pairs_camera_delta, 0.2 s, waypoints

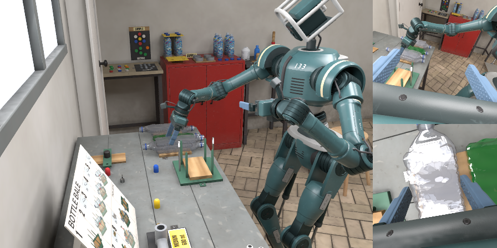R -75 67 1664, -38 90 24, -21 -33 92, 81. L 245 -71 1238, -34 -18 92, 94 -10 33, 110. Base. Camera 728, -2 -93 -36

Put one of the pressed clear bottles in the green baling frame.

R: position x=+0 y=-31 z=-12 rotation rx=-0.1 ry=-6.0 rz=-2.2 grip=-1 | base forward=+0 left=+0 turn_left=+0.0
